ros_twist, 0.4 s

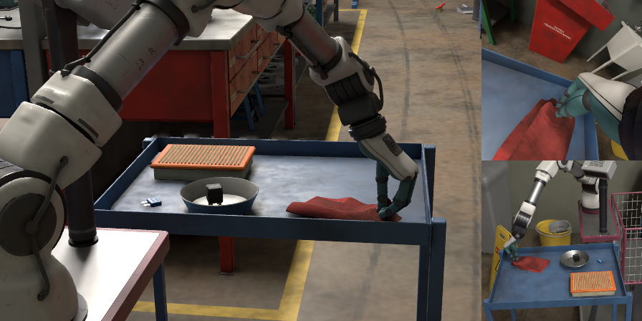R 725 419 28, -19 6 -98, 93 -30 -20, 0, tips 14 40 126, 20 54 127, 4 48 124, -13 50 122. Camera 727 -925 576, -18 93 -32, 98 18 -3

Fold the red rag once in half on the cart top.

twist: {linear: {x: 0.000, y: 0.000, z: 0.000}, angular: {x: 0.00, y: 0.00, z: 0.00}}
gripper: {position: 0.030}
thumb: {thumb_x: -0.004, thumb_y: -0.065, thumb_z: 0.006}
index: {index_x: 0.002, index_y: 0.050, index_z: 0.003}
middle: {middle_x: 0.000, middle_y: 0.038, middle_z: 0.001}
ring: {ring_x: 0.002, ring_y: 0.033, ring_z: -0.001}
